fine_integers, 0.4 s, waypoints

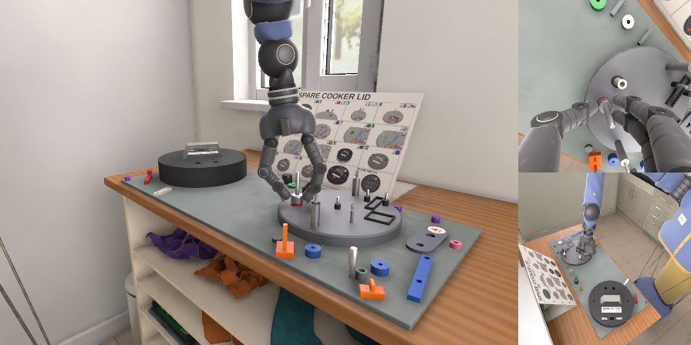R 711 -174 62, 12 -9 -99, 80 -59 15, 23, tips 0 -23 176, 15 22 178, -15 23 178. Base. Camera 362 -701 278, 43 86 -27, 89 -45 -1
71094,-17406,6209,26859,13551,1041,2269,0,-2298,17613,1517,2159,17785,-1517,2284,17848,0,0,0

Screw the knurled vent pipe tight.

71010,-17464,6027,25556,15588,1371,2285,0,-2273,17616,1517,2129,17777,-1517,2321,17838,-1,5,6
